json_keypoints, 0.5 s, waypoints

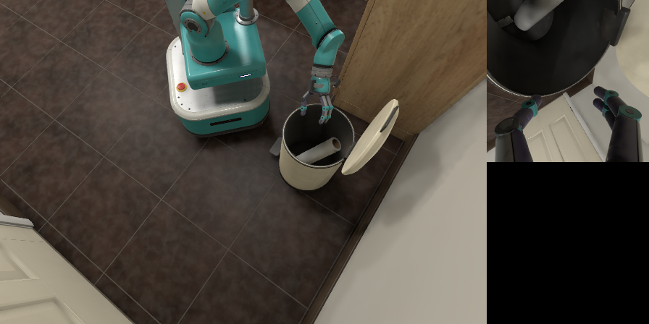R 417 300 421, 65 -25 -72, 73 49 48, 72, tips 0 -44 122, 10 42 123, -10 42 123. Camera 825 66 1230, -34 -2 -94, 17 98 -8
{"arm": {"points": [339.1, 329.3, 507.4, 383.2, 276.9, 398.7, 449.9, 322.2, 442.8], "thumb": [0.0, -44.1, 122.1], "index": [9.7, 42.1, 122.9], "middle": [-9.7, 42.4, 122.8]}}

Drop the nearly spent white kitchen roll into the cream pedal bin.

{"arm": {"points": [299.7, 328.3, 607.1, 343.5, 275.4, 498.5, 410.5, 320.8, 542.5], "thumb": [0.0, -43.8, 122.2], "index": [9.7, 42.2, 122.8], "middle": [-9.7, 42.5, 122.5]}}
